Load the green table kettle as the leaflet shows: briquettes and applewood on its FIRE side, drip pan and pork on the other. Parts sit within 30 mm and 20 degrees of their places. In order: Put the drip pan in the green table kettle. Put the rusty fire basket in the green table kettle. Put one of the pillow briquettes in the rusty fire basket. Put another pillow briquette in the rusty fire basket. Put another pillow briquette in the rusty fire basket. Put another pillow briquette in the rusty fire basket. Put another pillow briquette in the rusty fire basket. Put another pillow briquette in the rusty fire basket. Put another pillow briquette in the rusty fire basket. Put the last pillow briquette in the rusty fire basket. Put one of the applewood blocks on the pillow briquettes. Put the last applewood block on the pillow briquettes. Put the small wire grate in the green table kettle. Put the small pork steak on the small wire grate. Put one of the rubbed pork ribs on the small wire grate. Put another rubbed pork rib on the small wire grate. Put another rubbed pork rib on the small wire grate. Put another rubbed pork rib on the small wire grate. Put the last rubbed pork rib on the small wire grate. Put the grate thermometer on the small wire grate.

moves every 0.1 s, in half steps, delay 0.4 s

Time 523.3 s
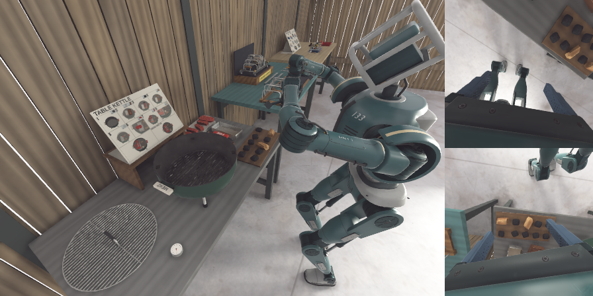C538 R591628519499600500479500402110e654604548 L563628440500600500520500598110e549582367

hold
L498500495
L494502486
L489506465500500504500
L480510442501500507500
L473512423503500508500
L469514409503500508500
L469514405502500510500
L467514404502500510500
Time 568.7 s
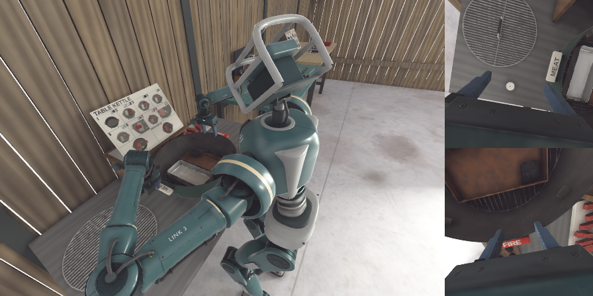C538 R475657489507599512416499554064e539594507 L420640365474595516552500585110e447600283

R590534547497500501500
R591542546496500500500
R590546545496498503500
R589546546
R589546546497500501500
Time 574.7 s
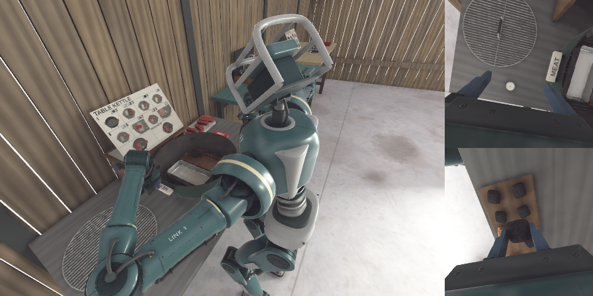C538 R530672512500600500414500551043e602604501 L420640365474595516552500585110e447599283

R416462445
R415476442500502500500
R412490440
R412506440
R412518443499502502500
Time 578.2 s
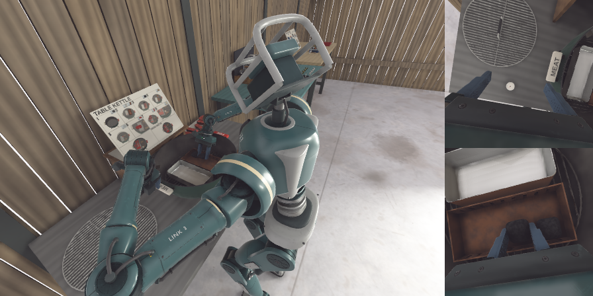C538 R460681465475589463416499554043e545617507 L420640365474595516552500585110e447599283

R492524516
R496524516
hold
R503522508
hold
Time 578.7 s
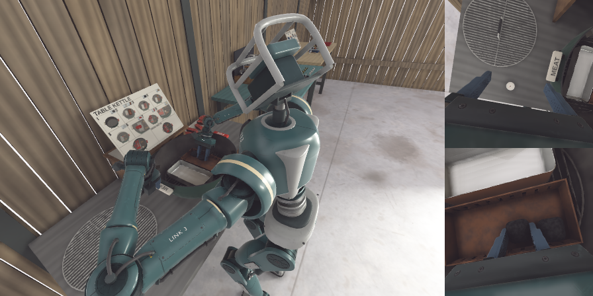C538 R458685466475589462416499554044e543619507 L420640365474595516552500585110e447599283

hold
hold
hold
hold
R503516508510502494500
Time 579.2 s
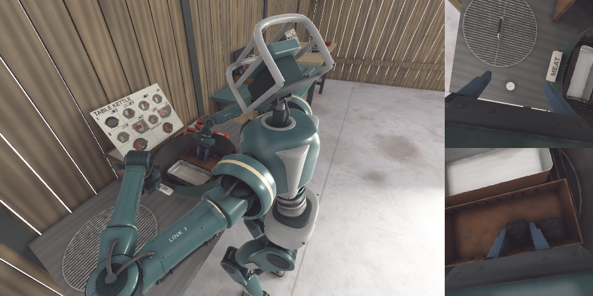C538 R458685466474589461416499554043e543620506 L420640365474595516552500585110e447599283

R503512511517502489500
R504510509524500483500e463474494
R506508510529500479500e455472490
R506508510532502478500
R506508510532502478500
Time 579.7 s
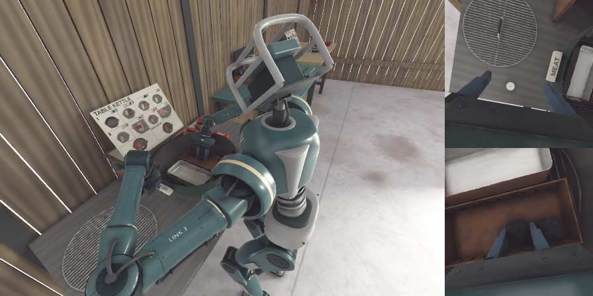C538 R458685467475590463416499554043e543619506 L420640365474595516552500585110e447599283

R505506507529502479500
R505506507525502482500
R505506507519500485500
R503508506512500490500
R503508506507500495500
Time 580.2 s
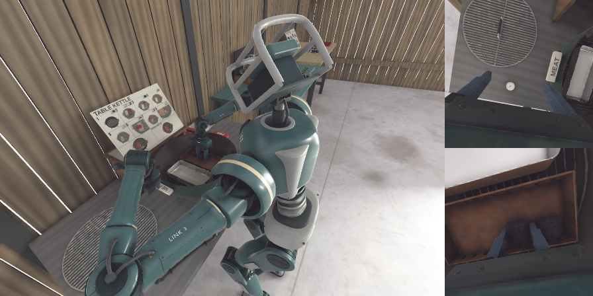C538 R458686468490599487416499555043e532613504 L420640365474595516552500585110e447599283

hold
hold
R500500500500500500500
hold
hold
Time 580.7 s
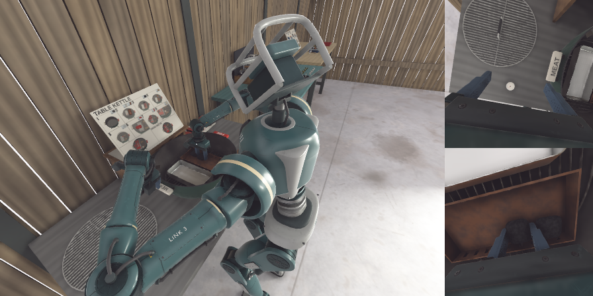C538 R459686469500600501416499554043e525611500 L420640365474595516552500585110e447599283

hold
R499502502500500500510
R499502502500500500508
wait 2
R500498500
R504494502501502498500
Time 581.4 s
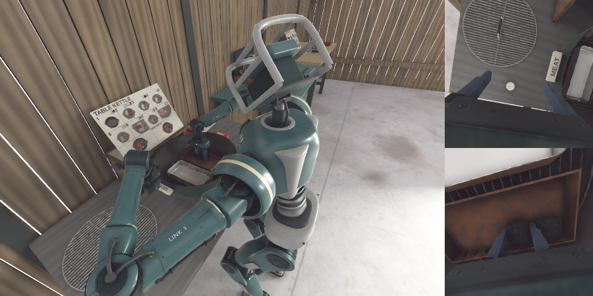C538 R459686469500600501416499554044e525611500 L420640365474595516552500585110e447599283

R505484503
R506462505501500498500
R511444510
R524432519500496500500
R539430534500492500513
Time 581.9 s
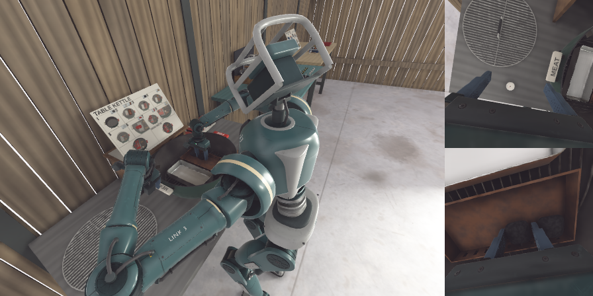C538 R459685469500600501416499555051e525611500 L420640365474595516552500585110e447599283

R553430546500490500500
R562436555498488499500
R568442560498488499500
R571452562499488497500
R574466566501486498500
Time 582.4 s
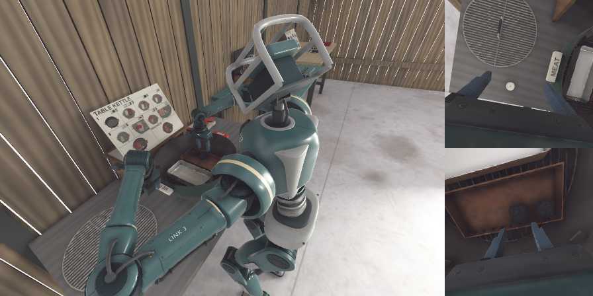C538 R464671474500600502415499552052e532604504 L420640365474595516552500585110e447599283

R577484568500486500500
R580502571498486499500e595502504
R580518571499486497500e589506499
R577532569501486498500e582510493
R574542566500486500500
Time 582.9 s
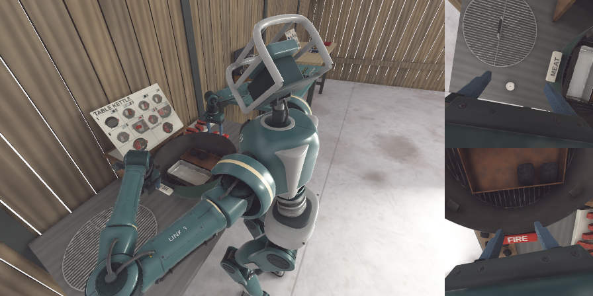C538 R482657490500600502409500542064e554599510 L420640365474595516552500585110e447599283

R574548566500488500500
R574552566500488500500
R572552565500486500500
R570552564500486500500
R572552565501488498500
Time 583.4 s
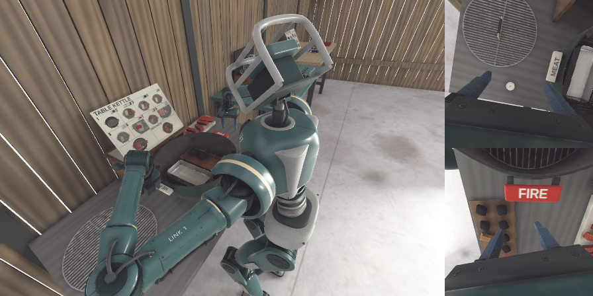C538 R503662509500600501405500530064e578601510 L420640365474595516552500585110e447600283

R574550566501488498500
R572550565500488500500
R570552564500488500500
R570552564502486501500
R568550560502488501500
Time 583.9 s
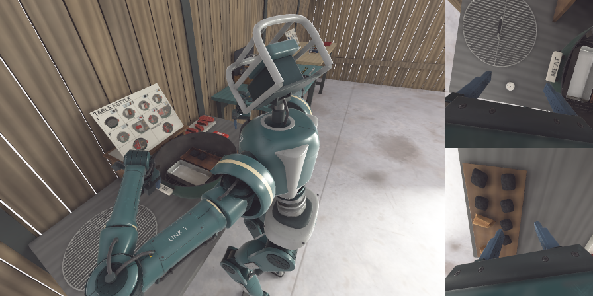C538 R522676526501600501402501518064e593604505 L420640365474595516552500585110e447599283

R557548550500490500500
R540540537500492500500
R520528522
R511516510
hold
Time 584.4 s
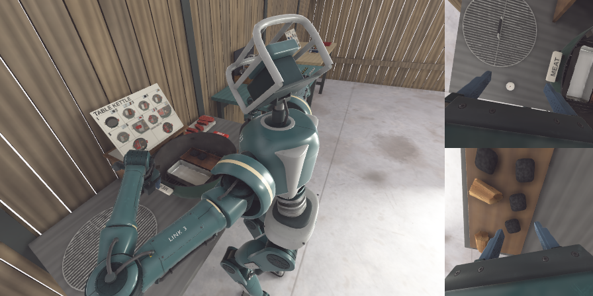C538 R541690543501600501400500507064e598605503 L420640365474595516552500585110e447599283

R500502500
hold
hold
R499508497500498500500
R497518496
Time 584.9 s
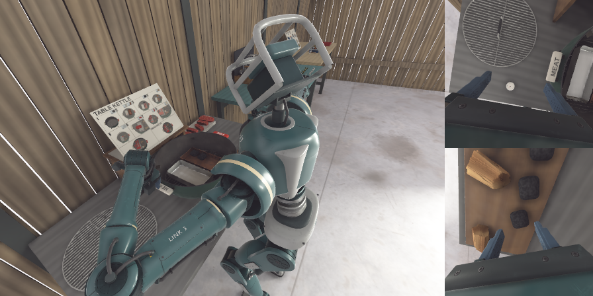C538 R547696549501600501400501503064e597606503 L420640365474595516552500585110e447599283

R496528495
R496532495
R497532496
R500528500
R500526500
R500524500
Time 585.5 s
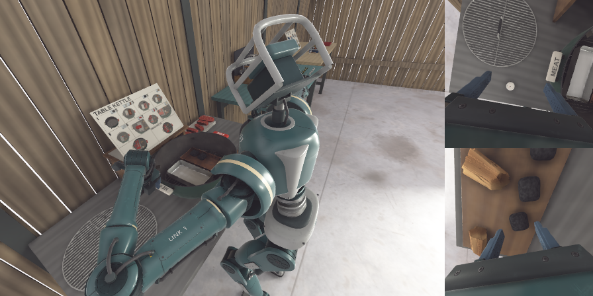C538 R547699548500600501400500502064e595607504 L420640365474595516552500585110e447599283

R500520500
R500514500499500502460
R500506500499500502460
R500504500500500500460
R500502500500500500460
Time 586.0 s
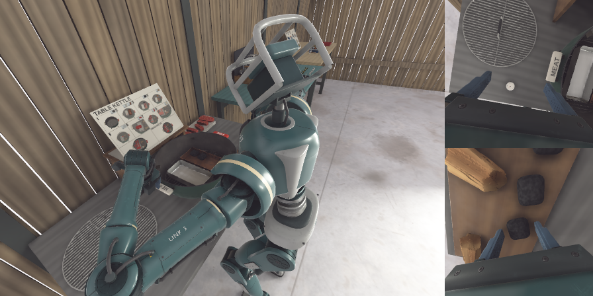C538 R546707548501600501400501502064e592609505 L420640365474595516552500585110e447599283

R500502500500500500460
R502500501500500500490
R500500500500500500490e496494503
R500500500500500500490
hold
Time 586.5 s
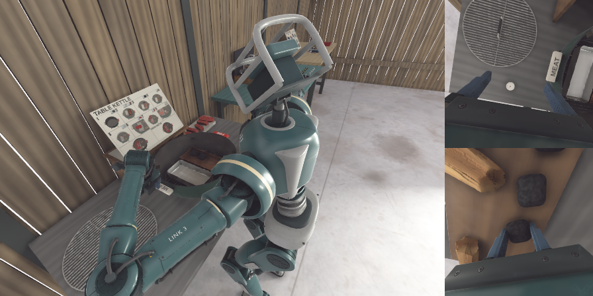C538 R546710548500600501400500502044e591610506 L420640365474595516552500585110e447599283

hold
hold
R500492500
R500482500
R497462496
R492446489
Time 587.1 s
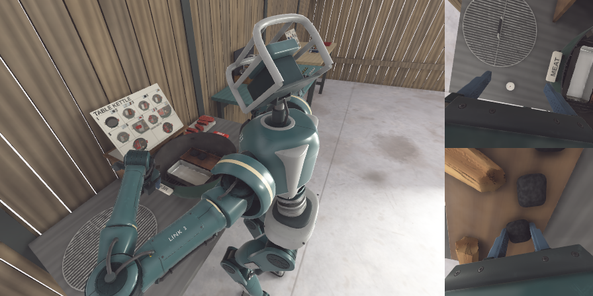C538 R546710548500600501400500502043e590609506 L420640365474595516552500585110e447599283

R479436475500504500500
R466434462498508499500
R452434445498510499500
R444436435498512499500
R441438428500512500500
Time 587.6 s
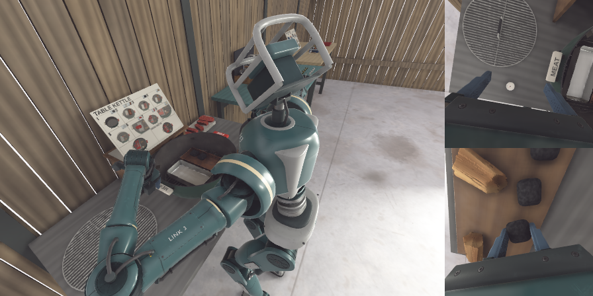C538 R546704547500600501400500502043e594607504 L420640365474595516552500585110e447599283

R441440428500512500500
R440440430498512499500
R438438429498512499500
R438438429498512499500
R440438430500512500500
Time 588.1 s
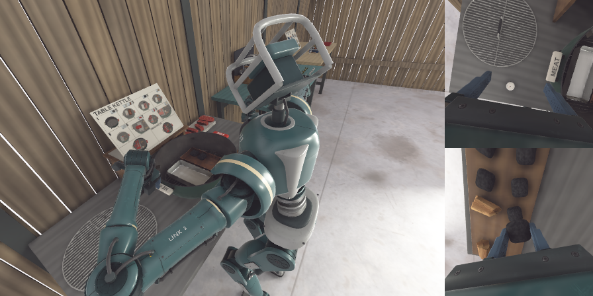C538 R533685532500600501401500512043e598605503 L420640365474595516552500585110e447599283

R440438430500512500500e452486518 Le502500501
R440440430500514500500e446482517
R438444429498514499500e434480518
R438452425498512499500
R434464423500514500500
